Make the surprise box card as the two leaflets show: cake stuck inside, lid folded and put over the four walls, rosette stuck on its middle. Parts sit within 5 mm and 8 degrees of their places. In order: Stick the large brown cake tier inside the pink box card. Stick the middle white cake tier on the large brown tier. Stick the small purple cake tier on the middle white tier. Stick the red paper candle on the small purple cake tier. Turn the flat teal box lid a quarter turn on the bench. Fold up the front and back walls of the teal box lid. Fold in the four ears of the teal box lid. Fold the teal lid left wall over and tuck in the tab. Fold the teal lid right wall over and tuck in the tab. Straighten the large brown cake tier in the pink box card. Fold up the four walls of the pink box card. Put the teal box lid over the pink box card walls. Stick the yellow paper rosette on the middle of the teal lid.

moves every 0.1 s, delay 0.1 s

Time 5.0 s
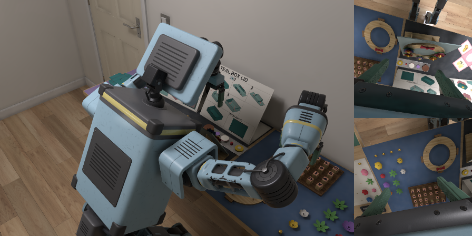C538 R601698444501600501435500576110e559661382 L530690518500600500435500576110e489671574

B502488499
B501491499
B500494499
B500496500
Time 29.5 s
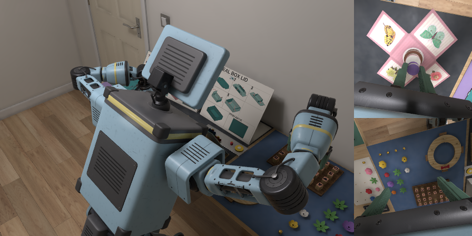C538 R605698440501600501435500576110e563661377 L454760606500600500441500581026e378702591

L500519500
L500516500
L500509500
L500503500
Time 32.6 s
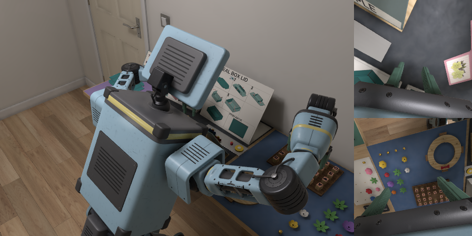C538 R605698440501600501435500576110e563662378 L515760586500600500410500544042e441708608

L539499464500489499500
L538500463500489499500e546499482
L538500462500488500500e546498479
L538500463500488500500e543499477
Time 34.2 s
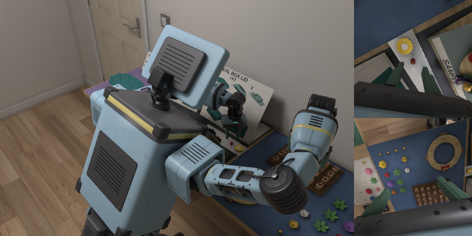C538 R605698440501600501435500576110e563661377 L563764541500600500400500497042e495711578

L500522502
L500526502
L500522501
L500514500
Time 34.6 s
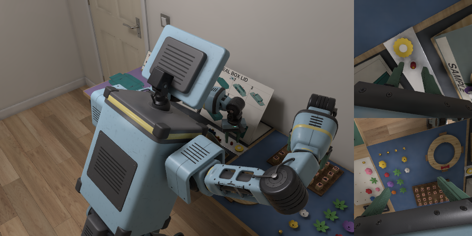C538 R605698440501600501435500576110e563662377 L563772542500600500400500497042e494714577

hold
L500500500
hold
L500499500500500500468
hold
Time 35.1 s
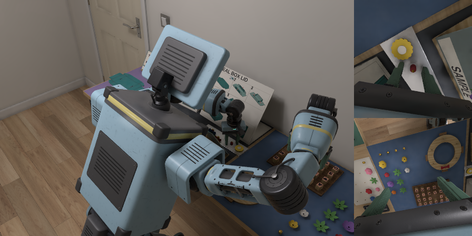C538 R605698440501600501435500576110e563662377 L563775542500600500400500497042e494716577

L500500500
hold
L500498500
L499486501
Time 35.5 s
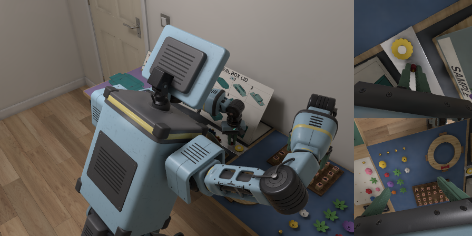C538 R605698440501600501435500576110e563662377 L563775542500600500400500497013e494716577

L496471503500500500497
L489461508500502500500
L481459514500504500500
L472468523500505500500
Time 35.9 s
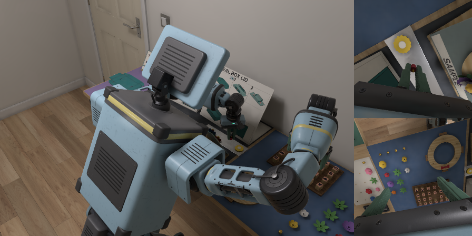C538 R605698440501600501435500576110e563662377 L561764543500600500400500499013e493711580

L464481529500506500500
L459492533500507501500
L458497534500508501500
L457500534500508501500
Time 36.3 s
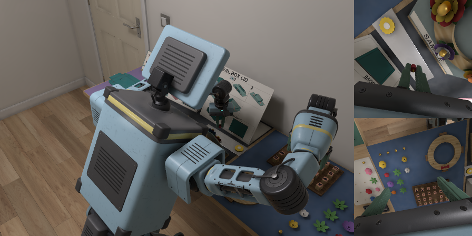C538 R605698440501600501435500576110e563662377 L546754555501600500400501507013e479706593

L457501533499507501500
L457501534499507501500
L458501534500508501500
L458500532500508500500
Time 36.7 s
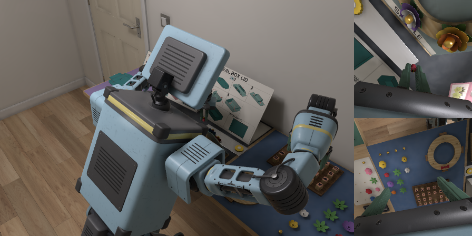C538 R605698440501600501435500576110e563662377 L528754569500600500402500519013e459707604

L456500531500507500500e448496512
L454500528500507501500e447495509
L453500527500508501500e446497505
L452500524500508500500e444498501
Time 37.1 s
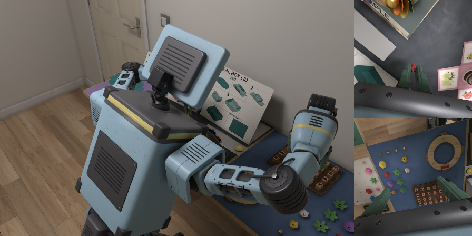C538 R605698440501600501435500576110e563661377 L508754582500600500405500530013e436706609

L452499523500507500500e443496497
L451500523500507501500e443496493
L452500523500507501500
L451501523500508501500
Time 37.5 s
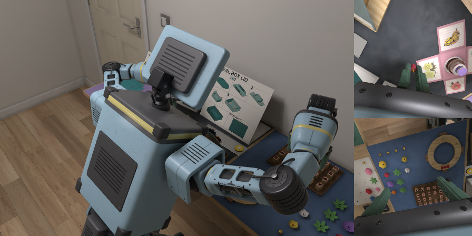C538 R605698440501600501435500576110e563662377 L487754592501600500409500540013e411705607

L451500523500508500500
L451500523500507500500
L454501521500507500500
L464504517500506501500
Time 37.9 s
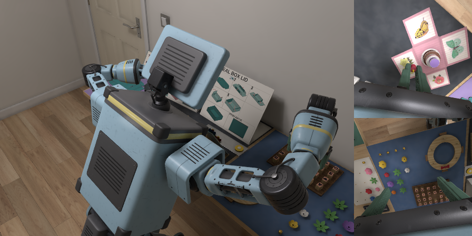C538 R605698440501600501435500576110e563662377 L466754601501600500414501550013e388703598

L476506512500504501500
L488505506
L496502502
hold
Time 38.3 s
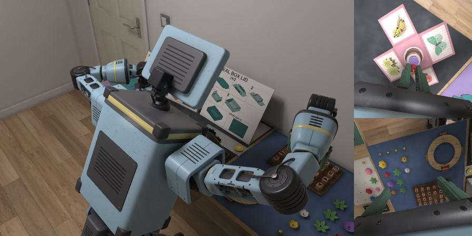C538 R605698440501600501435500576110e563662377 L454756606500600500417500556013e378701591

L500500500
L500501500
L500509500
L500517500
L500519500
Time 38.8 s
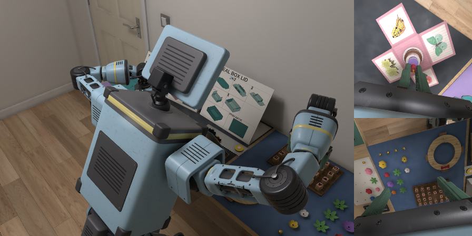C538 R605698440501600501435500576110e563662377 L454759606500600500417500556013e378701591

L500515500
L500508500
hold
hold
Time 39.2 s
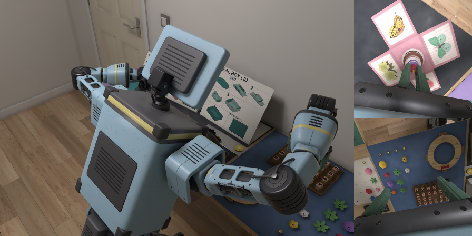C538 R605698440501600501435500576110e563661377 L454764606500600500417500556013e379702591

L500500500
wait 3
L500500501500500500540
L500500501500500500540
L500500500500500500540
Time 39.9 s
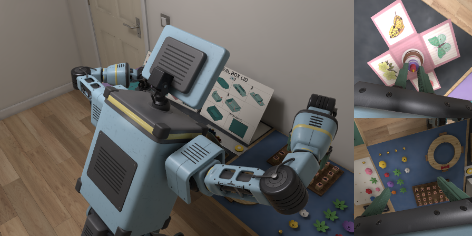C538 R605698440501600501435500576110e563662377 L454764606500600500417500556030e379702591

L500500500500500500540
L500500500500500500540
L500500500500500500540
L500500500500500500529
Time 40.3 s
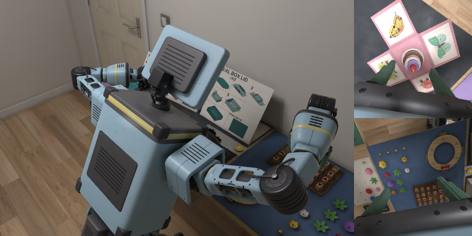C538 R605698440501600501435500576110e563662377 L454764606500600500417500556087e379702591

hold
hold
L500491500
L500481499
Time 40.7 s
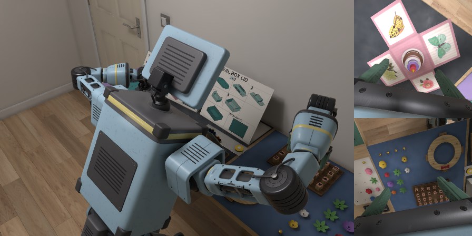C538 R605698440501600501435500576110e563662377 L454763606500600500417500556109e379702591

L500474499
L500474500
L500482500
hold
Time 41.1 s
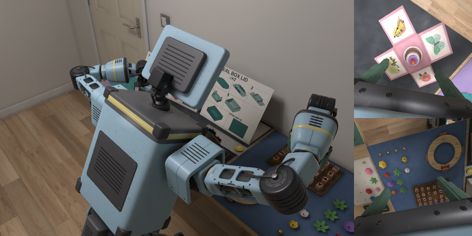C538 R605698440501600501435500576110e563662377 L454753606500600500417500556109e378701591

hold
hold
hold
B500502500
B499504500
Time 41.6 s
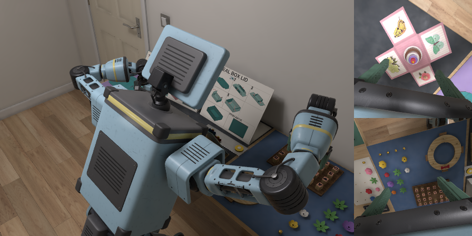C538 R605698440501600501435500576110e563662377 L454752606500600500417500556109e378701591

L500500501 B498507500
B497509500
B497511500
B496513500
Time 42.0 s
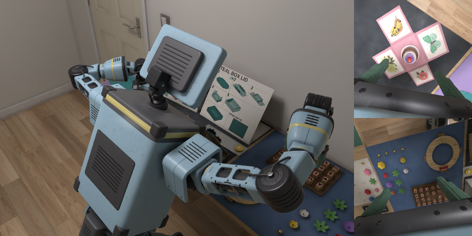C538 R602698441501600501435500576110e561662379 L451752608500600500417500556109e376701593

B496516500
B495518500
B495521500
B494523500
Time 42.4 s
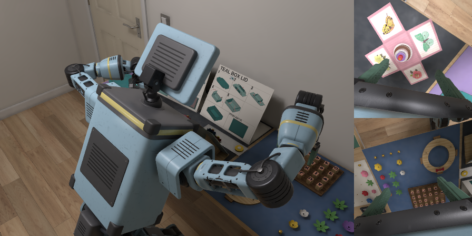C538 R596698446501600501435500576110e555662383 L445752612500600500417500556109e371701596

B494525500
B493526500
B492527500
B492529500
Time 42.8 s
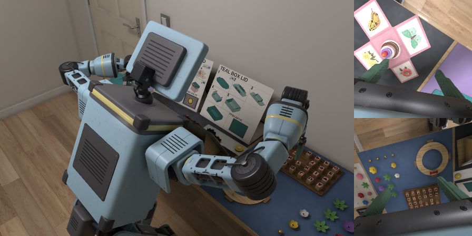C538 R587698452501600501435500576110e546662389 L436752618500600500417500556109e362701603

B492532500
B491533500
B491535500
B490536500
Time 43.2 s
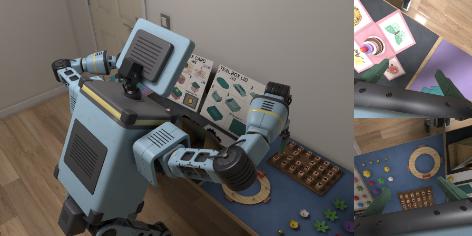C538 R576698460501600501435500576110e535662397 L424752626500600500417500556109e350701610

B490536500
B490537500
B490539500
B490539500
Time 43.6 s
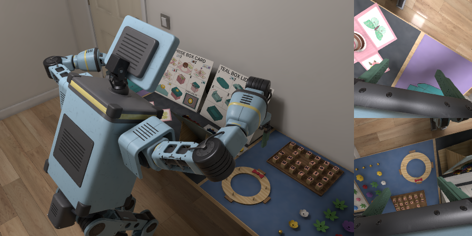C538 R564698468501600501435500576110e522662406 L413752634500600500417500556109e337701619

B489540500
B489541500
B489541500
B489541500
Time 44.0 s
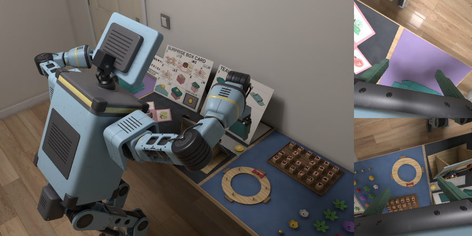C538 R547698479501600501435500576110e507662416 L396752646500600500417500556109e322701630

B489541500
B489540500
B489540500
B490540500
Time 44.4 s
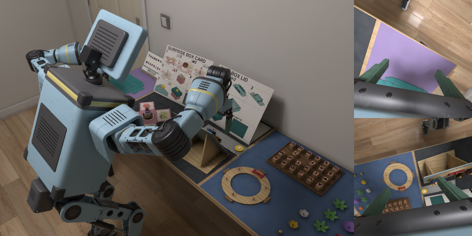C538 R532698490501600501435500576110e492662426 L381752656500600500417500556109e307701640

B490540500
B490539500
B490539500
B490538500
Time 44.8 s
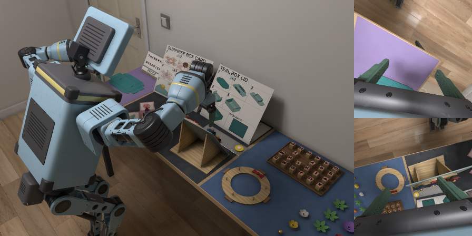C538 R518698500501600501435500576110e477662436 L367752666500600500417500556109e293701650

B490536500
B490534500
B491533500
B492532500
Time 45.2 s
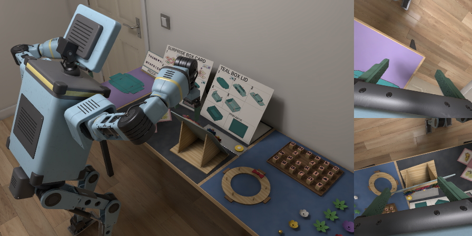C538 R504698509501600501435500576110e464662445 L353752675500600500417500556109e279701659

B492531500
B492529500
B493527500
B493525500
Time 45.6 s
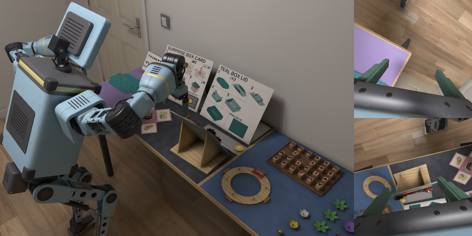C538 R495698516501600501435500576110e453662453 L343752682500600500417500556109e268701667

B494523500
B495521500
B495519500
B495517500
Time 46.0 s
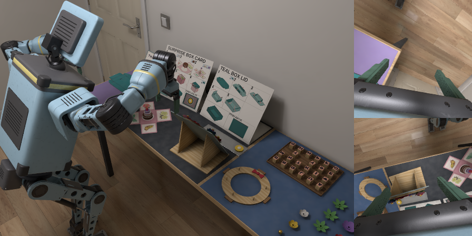C538 R485698522501600501435500576110e444662459 L334752688500600500417500556109e259701673

B496514500
B497512500
B497510500
B498508500
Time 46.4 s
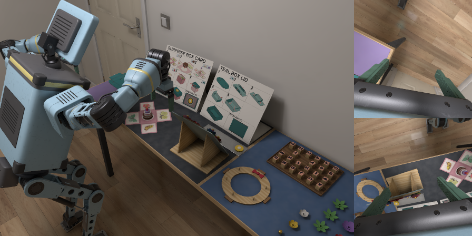C538 R480698525501600501435500576110e439662463 L329752692500600500417500556109e254701676

B499505500
hold
hold
hold
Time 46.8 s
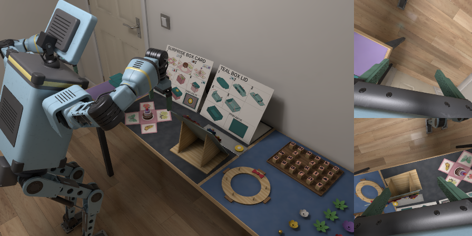C538 R479698527501600501435500576110e437662464 L327752693500600500417500556109e252701678

hold
hold
L514501497500495500500
L530502494500489500500
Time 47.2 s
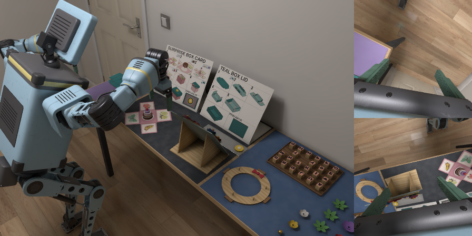C538 R479698526501600501435500576110e437662464 L328752693500600500416500555109e252701678

L544504491500485500500
L550505490500483500500
L553505489500482500500
L554504489500481500500
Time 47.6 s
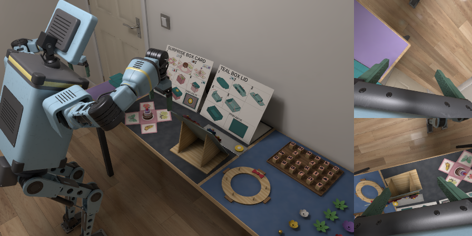C538 R479698527501600501435500576110e437661464 L347754689500600500406500535109e267704687

L554504489501481500500e557508514
L554504489501481500500e556506510
L554504489500481499500e554504506
L553505489500481499500
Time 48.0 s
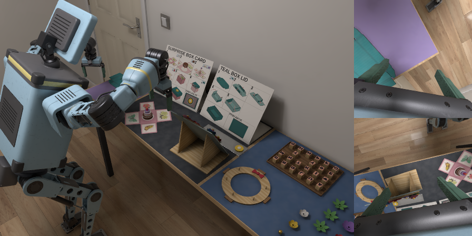C538 R479698526501600501435500576110e437661464 L370756685499600500400499507109e292708695

L554504490501481499500
L553505490501481500500
L554504489500481499500
L553504489500481499500
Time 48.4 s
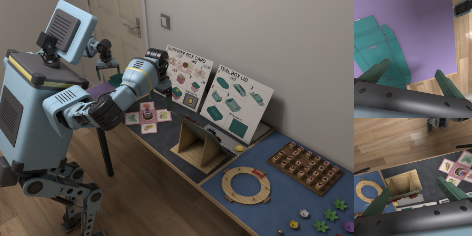C538 R479698526501600501435500576110e437662464 L394758681499600500402499479109e315710695

L554504489500481499500
L554505490501481499500
L553504490501481499500
L551504490501482499500
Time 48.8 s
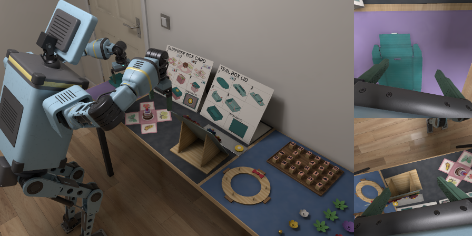C538 R479698526501600501435500576110e437662464 L417760677500600500412499452109e338712688

L544503492500485499500
L534503494500488500500
L519502497
L506501499501498499500
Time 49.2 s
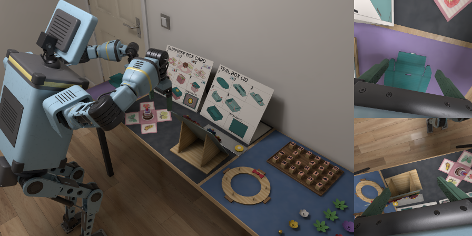C538 R479698526501600501435500576110e437662464 L434761674499600499424499435109e356711677

hold
hold
L499512501
L499525502
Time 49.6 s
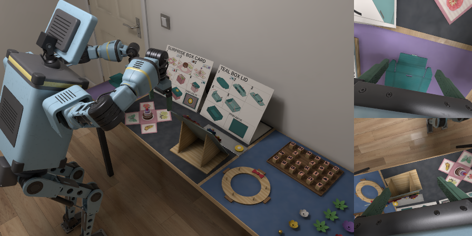C538 R479698526501600501435500576110e437662464 L434761674500600500425500434109e357711676

L498534502
L498533502
L498527501
L499516500
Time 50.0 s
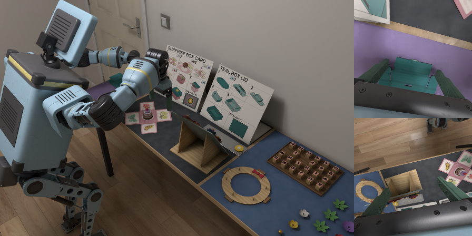C538 R479698527501600501435500576110e437662464 L433775675500600500425500434109e356717675

L500507499
L500504499
hold
hold
L500503500
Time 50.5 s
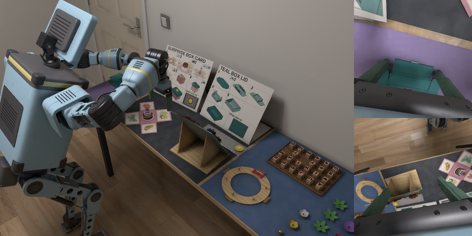C538 R479698526501600501435500576110e437662464 L433777675500600500425500434109e356719675

L500502500
L500501500
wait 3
R500500499500499500500
R500501498500497500500
R499502497500494500500e499502497
R499503496500492500500
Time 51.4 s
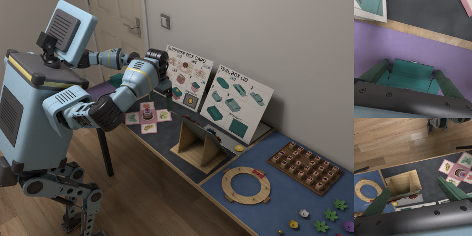C538 R479698526501600501433500574110e437662464 L433777675500600500425500434109e356719675

R499503495500490500500e498504495
R499505493500488500500e497504495
R498505493500486500500e496504494
R497506492500483501500e497507493
